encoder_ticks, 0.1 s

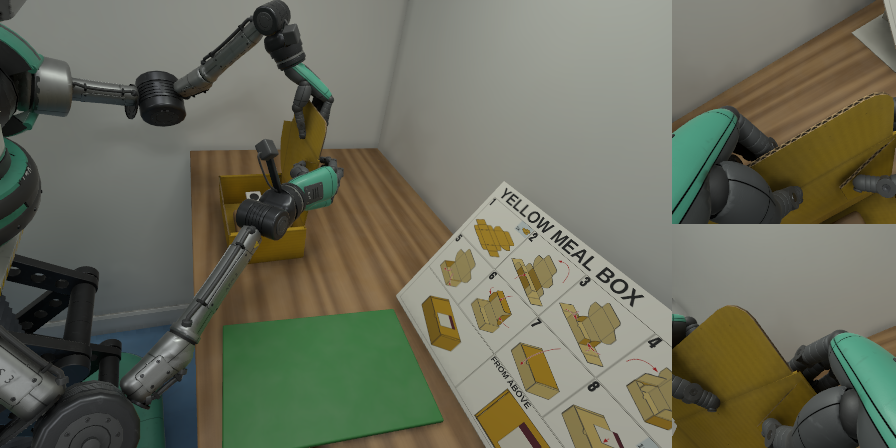R joints 42 31 -34 109 41 -27 82, 600 7 1001, 21 96 -17, 97 -19 13, 27, tips 15 29 124, 21 70 125, 4 72 124, -13 69 122, -28 71 110. L joints 82 17 -36 82 50 -102 37, 611 71 1038, -18 -20 -96, -98 13 16, 0, tips 16 -37 123, 20 -49 125, 6 -49 124, -12 -48 121, -28 -49 109. Torso joints 190. Base. Camera 337 -627 1350, 39 72 -58, 91 -38 13
2527,2404,1656,3285,2516,1741,2983,27,15,29,124,21,70,125,4,72,124,-13,69,122,-28,71,110,2984,2247,1642,2976,2614,887,2465,0,16,-37,123,20,-49,125,6,-49,124,-12,-48,121,-28,-49,109,190,0,0,2048

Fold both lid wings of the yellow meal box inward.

2526,2398,1656,3282,2509,1741,2982,9,15,35,122,21,67,124,4,69,124,-13,68,122,-28,69,110,2974,2247,1636,2977,2611,890,2468,0,19,-68,108,19,-33,117,5,-42,120,-12,-44,120,-28,-49,109,189,0,0,2048
